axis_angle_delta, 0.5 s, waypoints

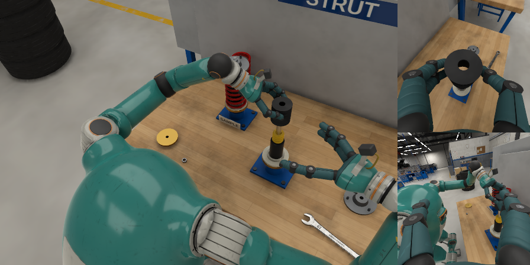R 318 -295 486, 11 99 -7, 99 -12 -12, 126, tips 0 -75 146, 12 74 147, -12 74 147. L 507 -129 352, 34 -70 -63, -90 -44 0, 55, tips 0 36 145, 12 -36 146, -12 -36 146. Base. Camera -118 -428 1076, 43 47 -77, 63 -76 -12

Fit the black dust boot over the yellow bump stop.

right position: 0.0 0.0 0.0
left position: 0.0 0.0 -8.5; rotation: 0.71 0.49 -0.51 0.1; gripper: 4.0; thumb: 0.0 -1.7 -0.3; index: 0.0 1.4 -0.2; middle: 0.0 1.4 -0.2
